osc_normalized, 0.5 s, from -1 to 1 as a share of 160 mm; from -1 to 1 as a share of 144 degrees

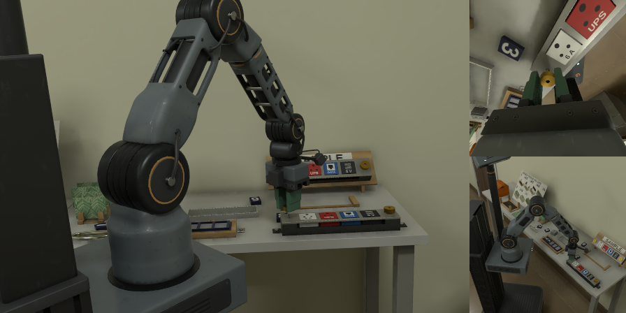R 483 59 70, 1 0 -100, -5 -100 0, 24. Base. Camera -324 -649 458, 65 72 -24, 73 -68 -6

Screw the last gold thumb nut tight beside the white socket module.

[-0.003, 0.003, -0.094, 0.000, 0.000, 0.000, 1.00, 0.000, 0.000, 0.000]
